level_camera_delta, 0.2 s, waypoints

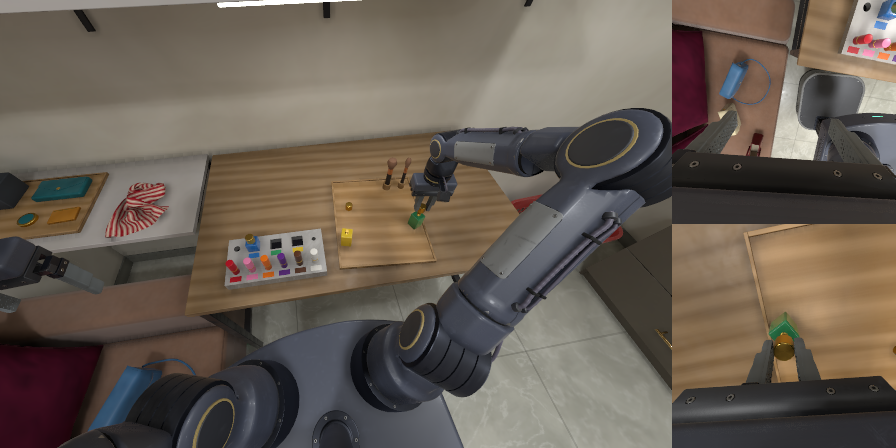R 266 597 473, 0 100 -1, -100 0 -1, 24. L -444 383 128, 0 100 0, 97 0 24, 110. Camera 705, 0 83 56, 100 0 0

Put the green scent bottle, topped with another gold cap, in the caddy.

R500512500500500500476 L500500500
